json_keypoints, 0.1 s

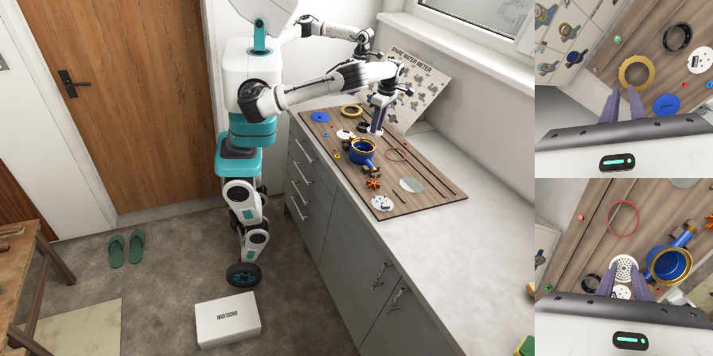R 553 -59 1013, 1 0 -100, -73 -68 -1, 32. L 531 259 1024, 0 0 -100, -40 -92 0, 20. Base. Camera 58 -1134 1719, 3 74 -67, 100 -3 2
{"right": {"points": [551.6, -59.4, 1132.6, 572.3, -41.7, 1012.9, 534.3, -77.3, 1012.4]}, "left": {"points": [530.7, 258.9, 1143.6, 522.7, 240.8, 1023.6, 538.5, 277.3, 1023.6]}, "base": [0.0, 0.0, 0.000]}

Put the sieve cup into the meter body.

{"right": {"points": [519.7, -102.1, 1154.6, 539.5, -83.3, 1034.6, 500.4, -121.9, 1034.7]}, "left": {"points": [530.6, 258.6, 1143.6, 522.7, 240.6, 1023.6, 538.5, 277.1, 1023.7]}, "base": [0.0, 0.1, 0.000]}
